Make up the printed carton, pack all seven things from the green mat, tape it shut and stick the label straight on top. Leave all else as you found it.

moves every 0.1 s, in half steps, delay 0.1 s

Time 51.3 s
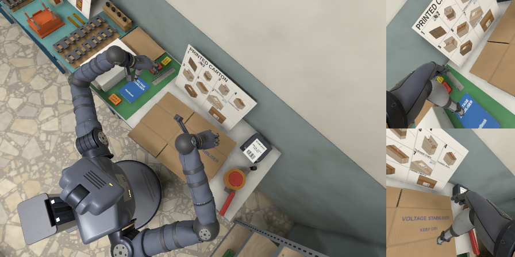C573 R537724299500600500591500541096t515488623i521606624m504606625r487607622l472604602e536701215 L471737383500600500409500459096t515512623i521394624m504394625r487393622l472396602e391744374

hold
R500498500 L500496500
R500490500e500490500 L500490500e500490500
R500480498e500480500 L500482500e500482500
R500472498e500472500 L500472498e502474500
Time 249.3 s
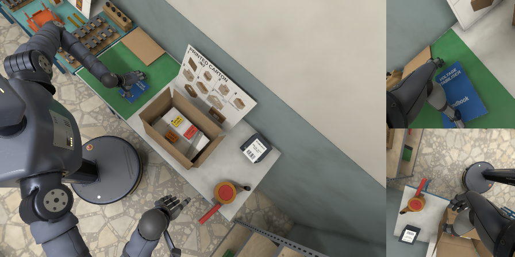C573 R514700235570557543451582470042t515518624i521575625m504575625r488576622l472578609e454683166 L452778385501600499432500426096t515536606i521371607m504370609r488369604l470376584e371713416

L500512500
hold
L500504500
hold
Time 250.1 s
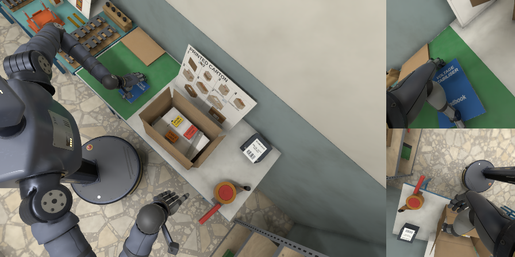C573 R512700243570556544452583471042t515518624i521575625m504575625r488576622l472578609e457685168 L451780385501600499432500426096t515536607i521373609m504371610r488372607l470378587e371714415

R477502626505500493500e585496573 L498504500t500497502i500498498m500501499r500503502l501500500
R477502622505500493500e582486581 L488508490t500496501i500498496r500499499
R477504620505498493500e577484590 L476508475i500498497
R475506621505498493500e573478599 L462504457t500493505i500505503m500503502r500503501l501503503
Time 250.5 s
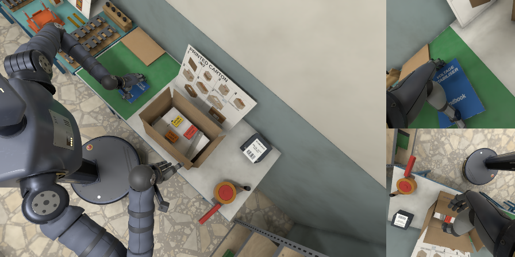C573 R507700273574550545458587474042t515518624i521575625m504575625r488576622l472578609e481686191 L450780383501600499432500426096t515534608i521373609m504372611r488373609l471380590e370714415

R474504619505500493500e565466606 L453504440500496500500i500507505m500505503
R474504619505500493500e556474613 L456504430500488500500
R474506619505498493500e545470615 L465504422500480500500t499495504m500504502r500503501
R474506619505498493500e535476616 L478506416500474500500r500502501
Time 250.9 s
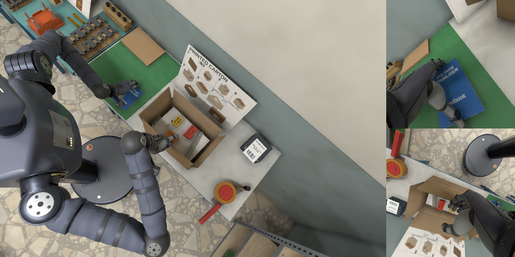C573 R503701297576545547462590476042t515518624i521575625m504575625r488576622l472578609e492681209 L442780371502600499437500422096t515534609i521374611m504373612r488374609l472383593e369719411

R476504616505500495500e523486622 L486504415500470500500m500503501
R479506606505500495500e512498611 L489504423500470502500
R483504591503498495500 L491504435500474502500t503496502
R487502562503498495500 L493504452500482500500
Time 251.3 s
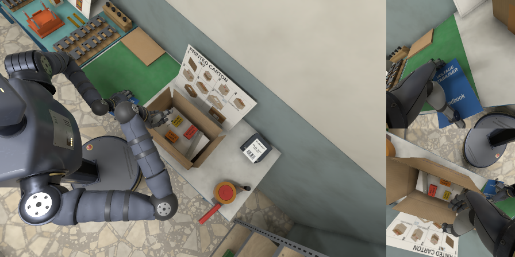C573 R497702324578539548467592479042t515518624i521575625m504575625r488576622l472578609e497677240 L439780354501600499457500410096t514533610i521374611m504373612r487374609l472384593e374739391

R493502535 L494504471500490500500e494526454
R496502515 L496504484500494500500e488516469
hold
L499504496t499496503i500507504
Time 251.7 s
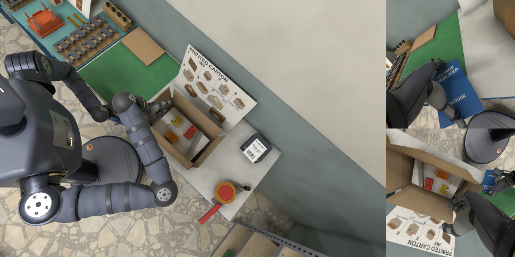C573 R496702329579537549468593480042t515518624i521575625m504575625r488576622l472578609e497677245 L438780350502600499462500408096t516534609i521374611m504373612r487374609l472384593e373743385

R502500500
L500500500
hold
hold
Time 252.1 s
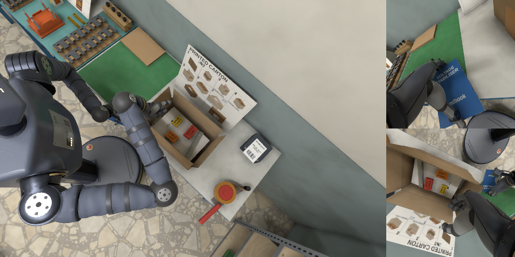C573 R496702329579538549468593480042t515518624i521575625m504575625r488576622l472578609e497677245 L439779350502600499462500408096t515534609i521375611m504374612r487375609l472384593e373743385

hold
L500500500
hold
Lt500497502m500501501r501503501
hold
Lr501502501
Lt500498501i500502501r500500501
Lt500500499i500499500m500500499r500499500
Lt500501498i500498498m500498498r500498498l500498498
Lt500503497i500497497m500497497r500497497l500497497
Li500497497m500496497r500497497l499497497
Li500497497r500496496l499496496
L500496498l499495494e493504491
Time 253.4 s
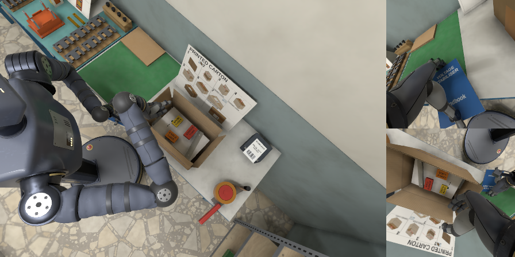C573 R496702329579538549468593480042t515518624i521575625m504575625r488576622l472578609e497677245 L439779350502600499462500408096t515537606i521372609m504371610r488372607l471381591e373743385

L499492496m500499499l499495494e482510474
L500480500t500499500l499496495e473514465
L501468508500502500500e470514462
L504464532500504500500e464506475
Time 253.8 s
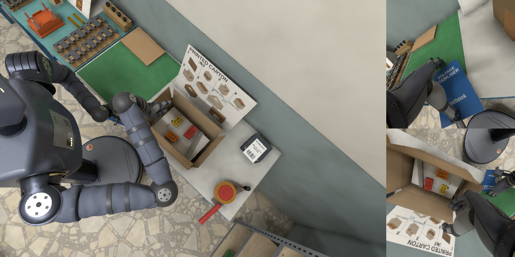C573 R496702329579538549468593480042t515518624i521575625m504575625r488576622l472578609e497677245 L439777350502600499462500408096t515537605i521370607m504370608r488369604l470377585e370745381

L511468563500506500500e458494492
L515474593502510500500e463478523
L520476612502512500500e472460562
L521480622500512500500e477444582
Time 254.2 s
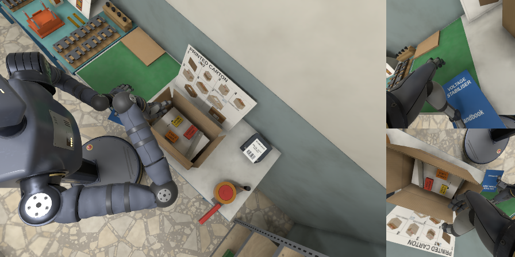C573 R496702329579537549468593480042t515518624i521575625m504575625r488576622l472578609e497677245 L441770366501600499456500410096t515536606i521370607m504369608r488369604l470376584e361741384

L524484624500512500500e477436582
L524490624502512500500e476434576
L524494624502512498500e479432566
L524498624500512498500e482436557
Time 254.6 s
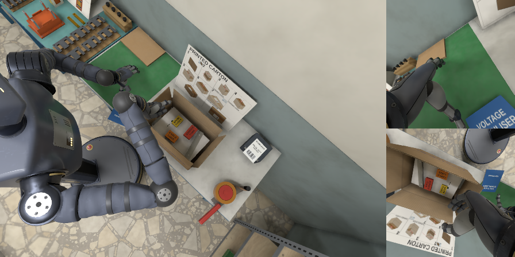C573 R496703329579538549468593480042t515518624i521575625m504575625r488576622l472578609e497677245 L446767390501600499448499414096t515536606i521370607m504369608r488369604l470376584e357730397

L522500626500512500500e489440548
L522502626502512500500e496446541
L522502624502512498500e503452536
L524502624502512498500
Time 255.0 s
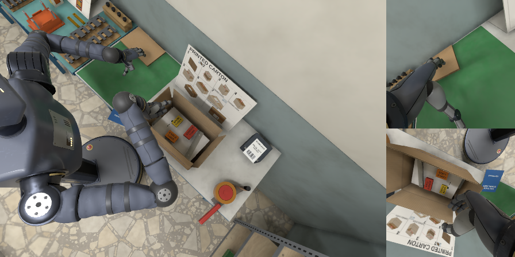C573 R496702329579537549468593480042t515518624i521575625m504575625r488576622l472578609e497677245 L451767418501600499440499420096t515536606i521370607m504369608r488369604l470376584e355717409

L524502624502512500500
L520504616500512500500
L517510603500510500500
L512516573502506500500
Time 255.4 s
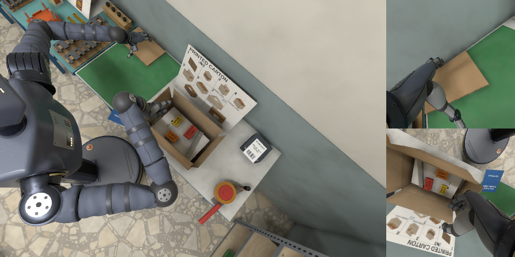C573 R496702329579538549468593480042t515518624i521575625m504575625r488576622l472578609e497677245 L457767448501600498432499427096t515536606i521370607m504369608r488369604l470376584e361708416

L507522537502504500500
L502524512
L500520502
L500512498
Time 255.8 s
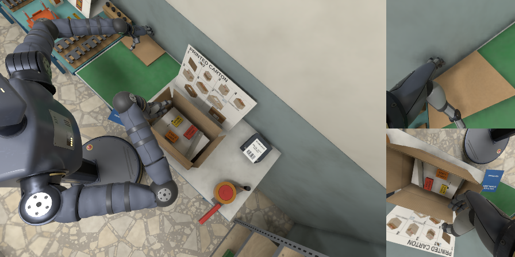C573 R496702329579538549468593480042t515518624i521575625m504575625r488576622l472578609e497677245 L458771456501600499430500429096t515536606i521370607m504369608r488369604l470376584e364710416

hold
L500502500
hold
hold
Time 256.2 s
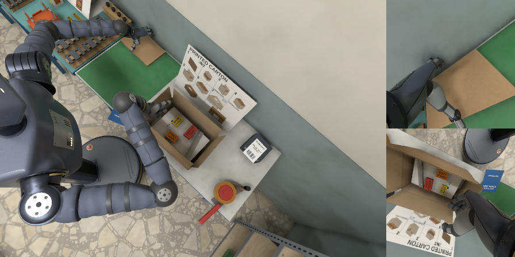C573 R496702329579538549468593480042t515518624i521575625m504575625r488576622l472578609e497677245 L458772456501600499430500428096t515536606i521370607m504369608r488369604l470376584e364711416

L500510498
L500524498
L500530500
L500528500
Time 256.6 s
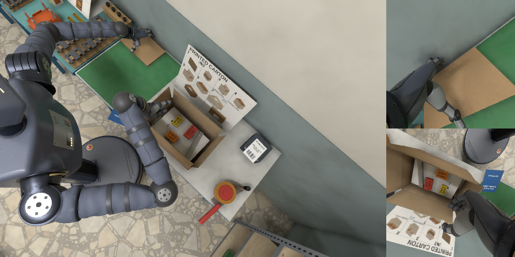C573 R496702329579538549468593480042t515518624i521575625m504575625r488576622l472578609e497677245 L458777456501600499430500428096t515536606i521370607m504369608r488369604l470376584e365713414

L500522500
L500516500
L498512500
hold
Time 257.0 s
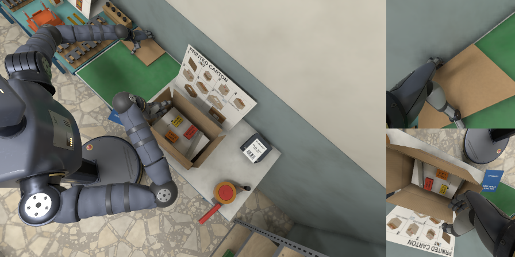C573 R496702329579537549468593480042t515518624i521575625m504575625r488576622l472578609e497677245 L458779456502600500430501428096t515536605i521369606m504369607r488369604l470376584e365715413

Lt500500501m500501501
Li501502502m500502501
Lt500499502r500501501l500501501
Li500502502r500506506l501504505
Lt500496503i499504502m500502501
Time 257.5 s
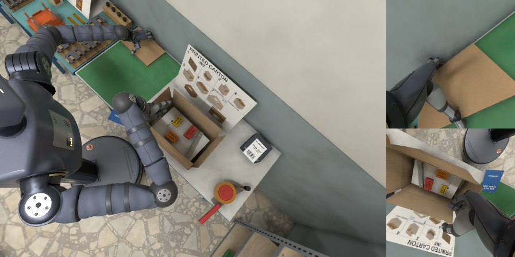C573 R496702329579537549468593480042t515518624i521575625m504575625r488576622l472578609e497678245 L458780456502600500430501428096t515536606i521369606m504369608r488370604l470377586e365715413

L497506496r500501500
L493506491t500495503i500503502m500502501r500502501
L480506475r500502501
L462506449t500496503i500504503r500501500
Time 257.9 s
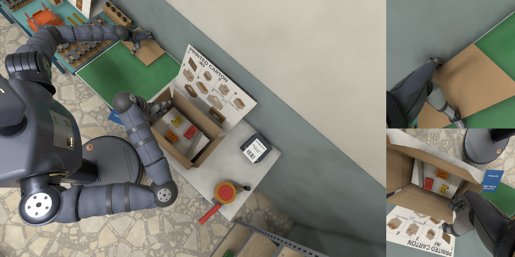C573 R496703329579538549468593480042t515518624i521575625m504575625r488576622l472578609e497678245 L458779455502600500430501428096t515535607i521370606m504369608r488370605l471380589e363714413

L448506431498498500500
L443506423m501504502
L444506421498498502500
L444506421t500497502r501500500
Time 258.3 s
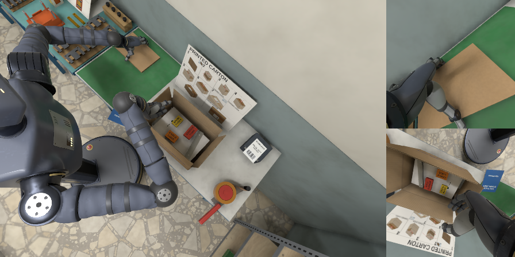C573 R496702329579537549468593480042t515518624i521575625m504575625r488576622l472578609e497677245 L447779441502600499431501428096t515535607i521370606m504369608r488370605l471380589e350713409

L444506421e441496468
L442506421498498500500e442500462
L445506425e445504457
L450506432498498502500e454504460
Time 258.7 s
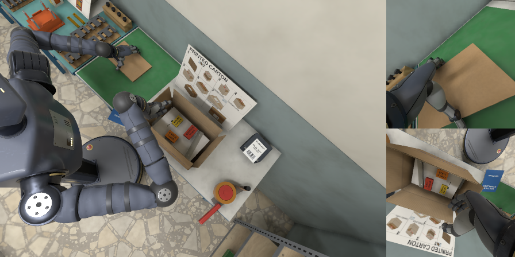C573 R496703329579538549468593480042t515518624i521575625m504575625r488576622l472578609e497677245 L436779424502600499432501427096t515535607i521370606m504369608r488369604l471380589e338713401

L462506449
L475506465
L485506480t500498502m500504503r499501501
hold
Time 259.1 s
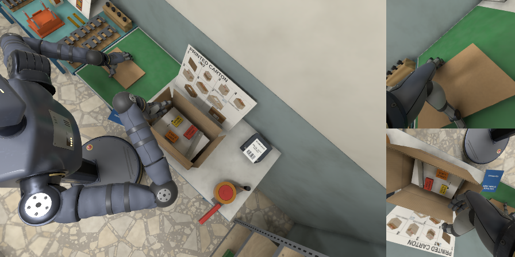C573 R496702329579538549468593480042t515518624i521575625m504575625r488576622l472578609e497677245 L429780415502600499432501427096t515535607i521369606m504369608r488369604l471380589e332713396

hold
hold
L500500500500500500500
hold
Lt500498501m500503501
Li500503502
L500500500
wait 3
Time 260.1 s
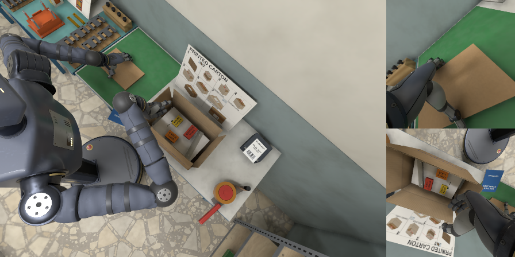C573 R496702329579538549468593480042t515518624i521575625m504575625r488576622l472578609e497677245 L429779415502600499432501427096t515536607i521371607m504370609r487370605l471380589e332713396

L500500500
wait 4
L498502498t500499501i500501501m500501501
L495506495t500501500i500499500m500499500
L495502495498500502500t500500499i500501500m500500499
L495492495t500499500i500501500m500501500
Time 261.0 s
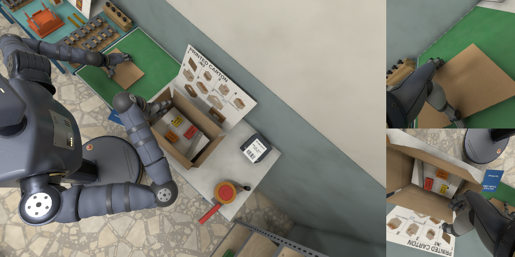C573 R496702329579538549468593480042t515518624i521575625m504575625r488576622l472578609e497677245 L429779414501600499432500427096t515536606i521369607m504369608r487369605l471380589e332713396

L499476496500500500500
L506458497
L519450489500506500500t500501500r500499499l498495494
L539446474500514500500l499495494
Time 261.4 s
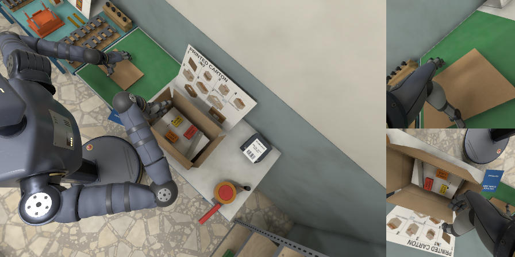C573 R496702329579538549468593480042t515518624i521575625m504575625r488576622l472578609e497677245 L430773414501600499432500427096t515535606i521371607m504370608r487370605l471379589e332711397

L561446459500522500500e550484552
L577446447500528502500e574484564
L585446444500530502500e588490562
L585448444500530500500e591504546
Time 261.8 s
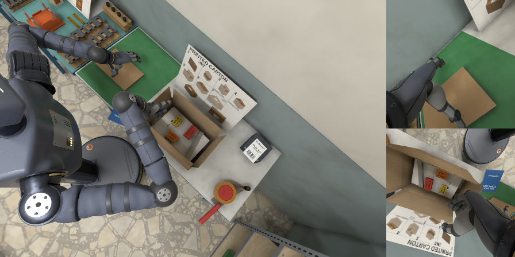C573 R496702329579538549468593480042t515518624i521575625m504575625r488576622l472578609e497677245 L446760402500600499418500443096t515536606i521371607m504370609r487369604l469375583e348707411

L585448442500530500500e591542515
L586446439500530500500e599560500
L590444439500532498500e611552496
L591444441500532498500e616540492
